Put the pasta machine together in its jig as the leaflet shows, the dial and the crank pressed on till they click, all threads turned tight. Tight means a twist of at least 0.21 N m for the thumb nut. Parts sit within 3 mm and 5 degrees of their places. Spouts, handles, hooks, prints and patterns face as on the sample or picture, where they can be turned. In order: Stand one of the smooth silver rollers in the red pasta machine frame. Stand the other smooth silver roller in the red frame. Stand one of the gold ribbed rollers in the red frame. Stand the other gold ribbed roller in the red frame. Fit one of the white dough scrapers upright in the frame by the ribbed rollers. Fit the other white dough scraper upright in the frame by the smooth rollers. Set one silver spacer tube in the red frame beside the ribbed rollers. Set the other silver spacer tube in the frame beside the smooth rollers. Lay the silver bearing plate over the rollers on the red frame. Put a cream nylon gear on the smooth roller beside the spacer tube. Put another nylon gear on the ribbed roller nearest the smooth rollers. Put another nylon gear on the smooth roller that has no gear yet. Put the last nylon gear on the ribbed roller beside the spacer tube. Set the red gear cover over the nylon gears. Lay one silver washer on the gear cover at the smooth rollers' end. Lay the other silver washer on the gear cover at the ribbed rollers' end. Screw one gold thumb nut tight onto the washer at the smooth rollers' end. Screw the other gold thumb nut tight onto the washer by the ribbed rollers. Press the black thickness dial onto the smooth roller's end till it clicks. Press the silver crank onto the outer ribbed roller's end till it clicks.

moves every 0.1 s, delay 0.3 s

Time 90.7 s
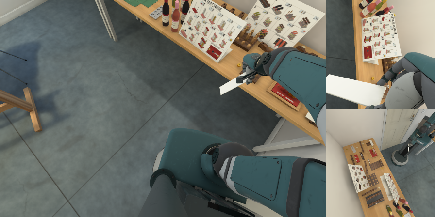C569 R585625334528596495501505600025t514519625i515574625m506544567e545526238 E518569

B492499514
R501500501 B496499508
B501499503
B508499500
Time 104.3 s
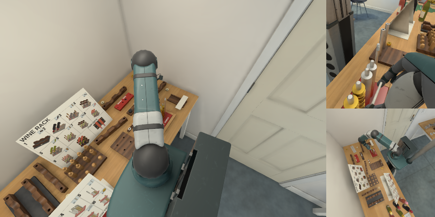C555 R489693394548586481447511416025t515520624i515573626m506545563e483587364 E435555

hold
R499500500
R499499500
hold
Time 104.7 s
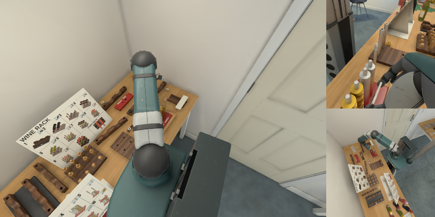C555 R488693394549585480447511416025t515520624i515573626m506545563e483589364 E435555

Rt500513498i502486497
hold
hold
hold
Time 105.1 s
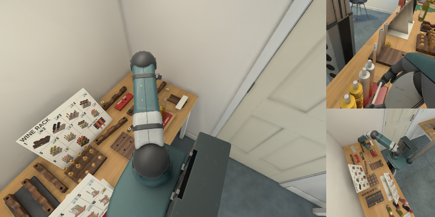C555 R488693394549585480447511416025t515520624i515573626m506545563e482588364 E435555

hold
hold
hold
hold
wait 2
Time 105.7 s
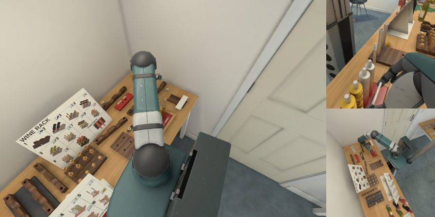C555 R488693394549585480447511416025t514519624i515573625m506545563e482588364 E435555

R501500501
R501500501500501500500
R502501501
hold
R502500501
R502500501
R501501501500501500500t502514498
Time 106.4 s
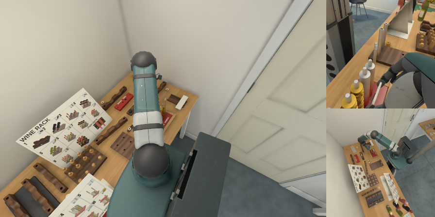C555 R489694395549585480446511416025t514519624i515573625m506545563e483589365 E435555

R500501500
R500501500
R500501499500500500500
R499501498
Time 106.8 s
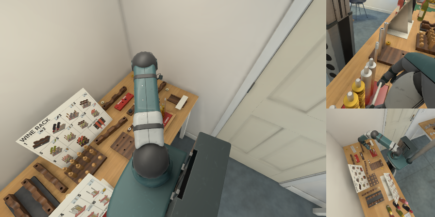C555 R489694395549585480446511417025t514519624i515573625m506545563e483590365 E435555

R499501498
R499501498
R499502499
hold
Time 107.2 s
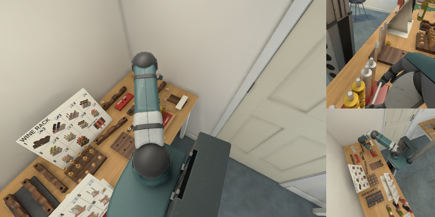C555 R489694394549585480446511417025t515519624i515573625m506545563e483590365 E435555

R500503500
hold
R501503500
hold
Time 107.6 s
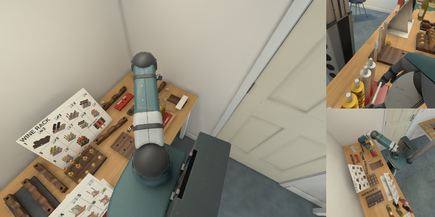C555 R489694394549585480446511417025t516519624i515573625m506545563e483590365 E435555

R501503500
hold
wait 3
R500501499
hold
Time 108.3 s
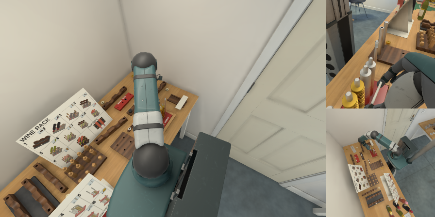C555 R489695395549585480446511417025t516519624i515572625m506545563e483590365 E435555

R501500500
R501500500
R501499500
R500498500
hold
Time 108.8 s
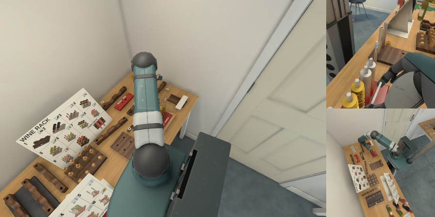C555 R489694394549585480446511417025t516519624i515572625m506545563e483590365 E435555

R499498500
hold
R500498500
hold
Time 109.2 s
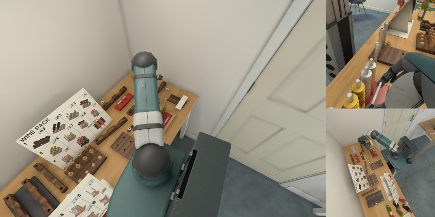C555 R489694394549585480446511417025t515519624i515572625m506545563e483589365 E435555

R500499500
hold
hold
hold
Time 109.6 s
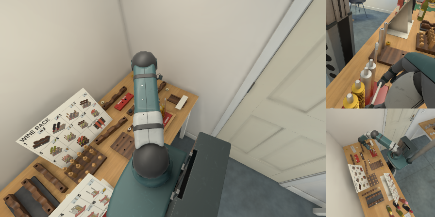C555 R489693394549585480446511417025t515519624i515572625m506545563e483589365 E435555

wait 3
R500500501
hold
R499501501
hold
R499501500
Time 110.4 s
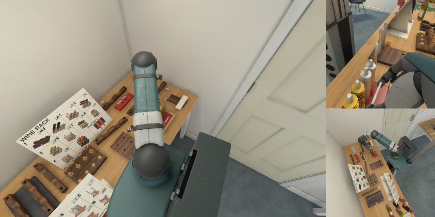C555 R489693395549585480446511417025t515519624i515572625m506545563e483589365 E435555

R499501500
R499502499500499500500
R499502498
R499501498
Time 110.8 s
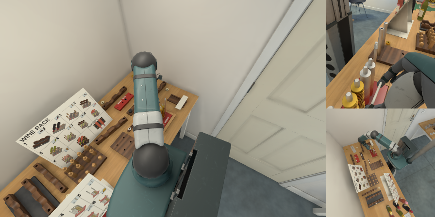C555 R489694395549585480446511417025t515519624i515573625m506545563e483590365 E435555

R499501499
R500502499
R500503499
R501503500t499514498i501488498
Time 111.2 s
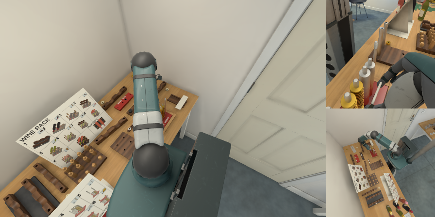C555 R488694394549585480446511416025t516519624i515572625m506545563e482589365 E435555

hold
R501503501
R501503500
hold
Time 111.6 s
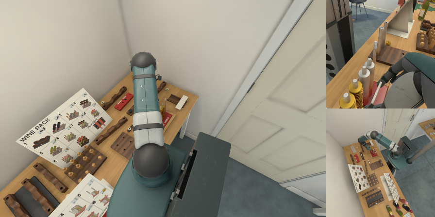C555 R488695394549585480447512416025t516519624i515572625m506545563e482590365 E435555

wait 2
R501502500
hold
R501501500
R500500500
R500499499
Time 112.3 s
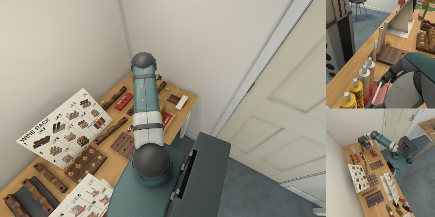C555 R488695395549585480446511416025t515519625i515572625m506545563e482590365 E435555

R500499499
R500499500
R500498500
R501498500
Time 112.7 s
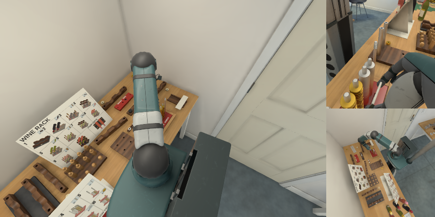C555 R488694394549585480447511416025t514519625i515573625m506545563e482589365 E435555

R501498500
hold
R500499500
R500499500
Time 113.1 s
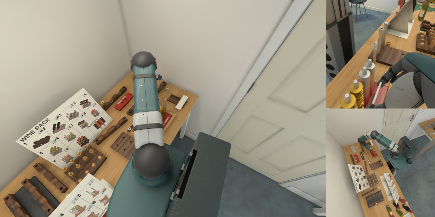C555 R488694394549585480446511416025t514519625i515573625m506545563e483589365 E435555

hold
hold
hold
hold
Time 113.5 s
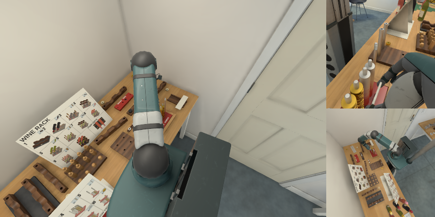C555 R488693394549585480446511416025t514519625i515573625m506545563e483589364 E435555

Rt502514497
hold
hold
hold
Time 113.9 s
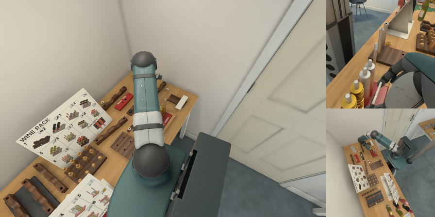C555 R488693394549585480446511416025t514519624i515573625m506545563e483589364 E435555

hold
R501500500
hold
R502501500500501500500
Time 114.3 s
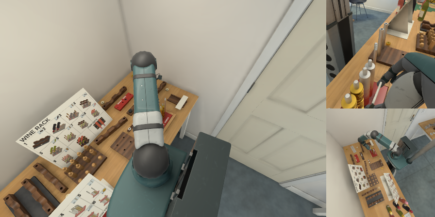C555 R488693394549585480446511416024t515520624i515573626m506545563e483589364 E435555

hold
R501502499
hold
R500501498
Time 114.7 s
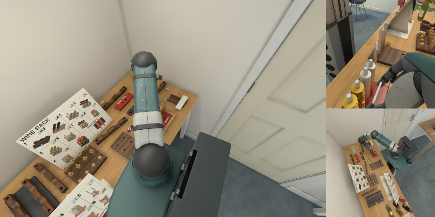C555 R489694394549585480446511417024t515520624i515573626m506545563e483589365 E435555

R499501498
hold
R499501499
R499502499500500500500
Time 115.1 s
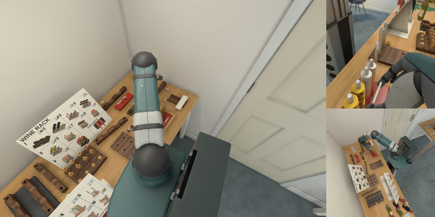C555 R489694394549585480446511417024t515520624i515573626m506545563e483589365 E435555

R499502499
R500502499
hold
R501501500
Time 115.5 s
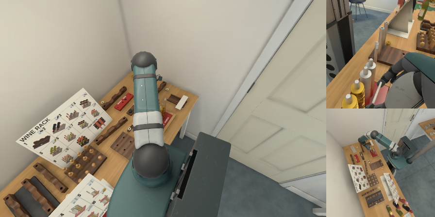C555 R489695393549585480446512417024t515520624i515573626m506545563e483589365 E435555

R500501501
hold
hold
hold
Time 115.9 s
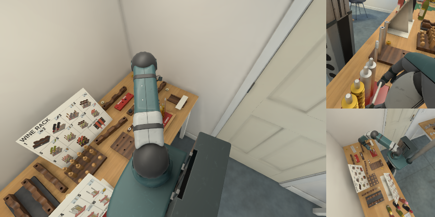C555 R489696393549585480446511417024t515520624i515573626m506545563e483590365 E435555

R503500500500499501500t501511498i501489498
R506500500499499502500t501509498i501491498
R507500500498499502500t501508499i501492499
R507500500498499502500t501507499i501493499
R507500501499499502500
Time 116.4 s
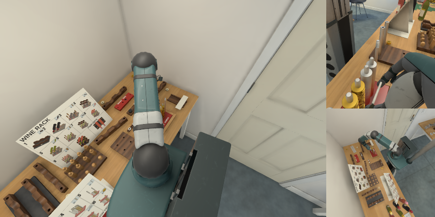C555 R490696394548585480446510416025t515519624i515573625m506545563e484590365 E435555

R507500501499499502500t501506499m500500501
R507500500498499502500i500494499
R506501500498499502500m500500502
R503503501
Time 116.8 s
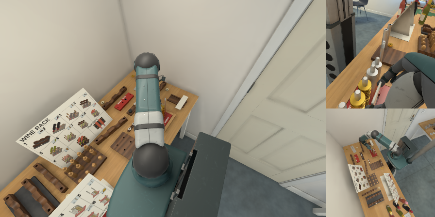C555 R493696394545586478447506416025t515519624i515574626m506545563e486591365 E435555

R501504500
R500503500t501506499
hold
hold
